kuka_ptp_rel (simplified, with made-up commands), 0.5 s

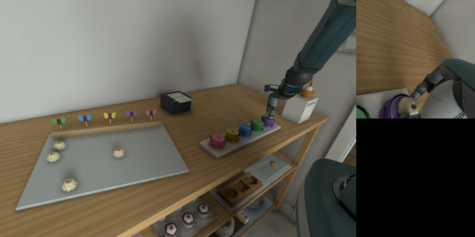R joints 79 39 106 -2 0, 190 -576 883, 0 0 -100, 19 -98 0, 17, tips 15 24 125, 15 68 125, 7 44 65. Torso joints 636. Base. Camera 268 265 1213, 36 -81 -47, -90 -44 7

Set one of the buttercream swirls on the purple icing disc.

GRIP(24.2)
SET_thumb({thumb_x -0.3, thumb_y -13.0, thumb_z 1.3})
SET_index({index_x -1.0, index_y 12.8, index_z 1.0})
SET_middle({middle_x 0.0, middle_y 0.0, middle_z 1.0})
